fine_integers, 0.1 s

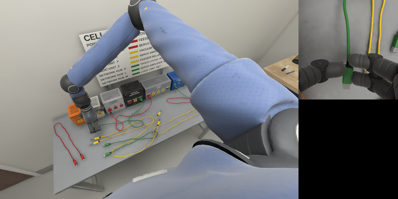R 608 110 59, -14 2 -99, -98 10 14, 5, tips 0 -16 158, 15 10 160, -15 15 160. Base. Head -26 52. Camera 126 -34 819, 56 -27 -79, -44 -90 0
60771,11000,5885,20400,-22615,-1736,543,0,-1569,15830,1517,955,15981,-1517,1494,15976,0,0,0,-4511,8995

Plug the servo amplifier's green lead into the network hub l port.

60957,5962,7232,19715,-23163,-1673,0,0,237,14657,1517,-638,15084,-1517,-194,15083,-4,2,4,-4522,8995
